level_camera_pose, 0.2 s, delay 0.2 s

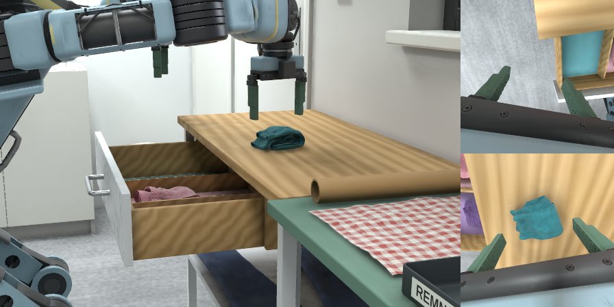R 102 226 1392, 0 100 0, 85 0 53, 110. L -194 179 1809, 0 100 0, -9 0 -100, 84. Base. Camera 1085, 0 22 97, 100 0 0
R525557598500600500585500553110 L452545702500600500491500400084 B500500500

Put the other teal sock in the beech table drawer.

R525568598
